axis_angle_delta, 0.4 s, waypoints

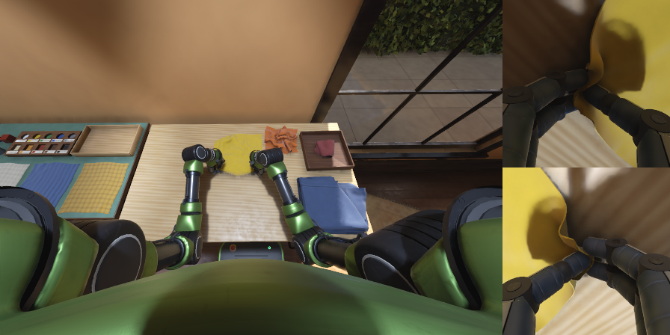R 505 -31 823, 2 1 -100, -73 -69 -2, 0, tips 0 -5 141, 12 6 144, -12 6 143. L 515 179 822, 1 0 -100, 69 -72 1, 0, tips 0 5 141, 12 -7 144, -12 -6 144. Base. Head 0 62. Camera 98 0 1625, 47 0 -88, 0 -100 0

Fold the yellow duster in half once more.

right position: 0.2 0.6 6.0; rotation: -0.11 -0.57 0.81 3.8; thumb: 0.0 2.1 -1.4; index: 0.0 -1.8 -1.0; middle: 0.0 -1.7 -0.9
left position: -1.0 0.8 6.2; rotation: -0.01 -1.00 0.00 3.0; thumb: 0.0 -2.2 -1.4; index: 0.0 1.9 -1.0; middle: 0.0 1.9 -1.0
base: 0.0 0.0 0.0
